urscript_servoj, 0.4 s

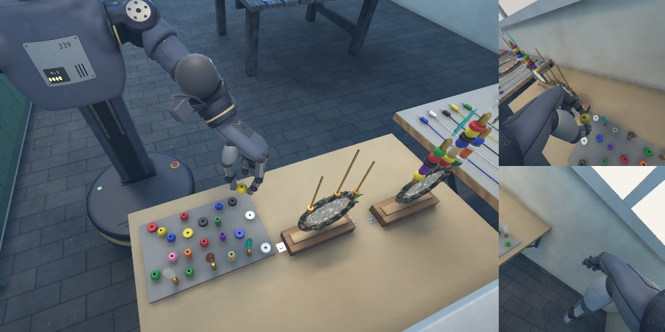R joints 99 51 -67 108 -107 95 -127, 540 -220 1035, 0 0 -100, 100 0 0, 96, tips 15 -12 123, 21 106 124, 4 106 125, -13 107 122, -28 104 102. L joints 53 26 -17 100 13 -111 66, 635 295 938, 26 -22 -94, -64 -77 0, 10, tips 15 -28 124, 16 -62 126, 7 -44 68, -10 -41 61, -21 -40 55. Torso joints 549. Base. Camera 907 179 1362, -57 27 -77, 41 91 2
servoj([1.7224, 0.8918, -1.1767, 1.8902, -1.8597, 1.6615, -2.2173]) # right
rq_move(0) # right
set_thumb([0.015, -0.012, 0.123]) # right
set_index([0.021, 0.106, 0.124]) # right
set_middle([0.004, 0.106, 0.125]) # right
set_ring([-0.013, 0.107, 0.122]) # right
set_little([-0.028, 0.104, 0.102]) # right
servoj([0.9318, 0.4500, -0.3043, 1.7397, 0.2247, -1.9325, 1.1599]) # left
rq_move(230) # left
set_thumb([0.015, -0.028, 0.124]) # left
set_index([0.016, -0.062, 0.126]) # left
set_middle([0.007, -0.044, 0.068]) # left
set_ring([-0.010, -0.041, 0.061]) # left
set_little([-0.021, -0.040, 0.055]) # left
set_torso([0.549])
set_base([0.000, 0.000, 0.0000])

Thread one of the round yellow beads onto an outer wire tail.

servoj([1.1046, 0.5192, -0.2549, 1.4998, 0.2338, -1.8778, 1.0557]) # left
rq_move(255) # left
set_thumb([0.017, -0.033, 0.123]) # left
set_index([0.016, -0.056, 0.124]) # left
set_middle([0.006, -0.044, 0.069]) # left
set_ring([-0.011, -0.041, 0.060]) # left
set_base([0.000, 0.000, 0.0004])
